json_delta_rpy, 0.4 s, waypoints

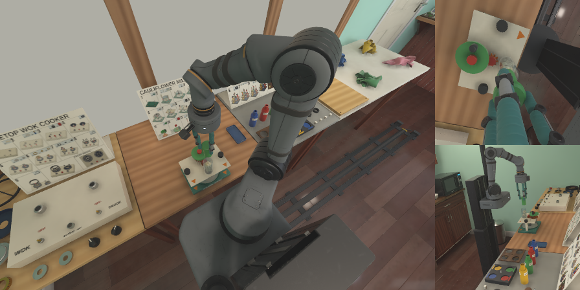R 344 -29 287, 1 -1 -100, -50 -87 0, 43. Base. Head -31 55. Camera 0 132 838, 49 -29 -82, -52 -86 0

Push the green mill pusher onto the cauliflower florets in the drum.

{"arm": {"position": {"x": -11.9, "y": 10.2, "z": -21.4}, "rotation": {"roll": 0.3, "pitch": 0.8, "yaw": 0.0}, "grip": 0.24}, "base": {"forward": 0.0, "left": -0.1, "turn_left": 0.0}, "head": {"pan": 0.1, "tilt": 0.0}}
